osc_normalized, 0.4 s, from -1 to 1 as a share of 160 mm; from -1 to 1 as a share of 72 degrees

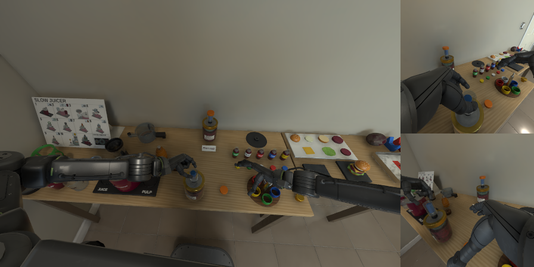R 391 -122 210, -24 71 -66, 95 33 0, 81, tips 13 -21 98, 18 99 100, 4 100 99, -11 100 97, -24 97 79. L 390 71 230, -13 -66 -74, -98 19 0, 20, tips 12 -17 104, 13 -62 106, 5 -37 62, -8 -34 55, -18 -33 50. Camera 131 9 748, 66 8 -75, 12 -99 0

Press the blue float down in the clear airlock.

[0.000, 0.000, 0.000, 0.000, 0.000, 0.000, -1.00, 0.000, 0.000, 0.000, 0.000, 0.000, 0.000, 0.000, 0.000, 0.000, 0.000, 0.000, 0.000, 0.000, 0.000, 0.000, -0.047, 0.005, -0.001, 0.198, -0.038, -0.001, 0.50, 0.000, 0.000, 0.000, 0.000, 0.000, 0.000, 0.000, 0.000, 0.000, 0.000, 0.000, 0.000, 0.000, 0.000, 0.000]
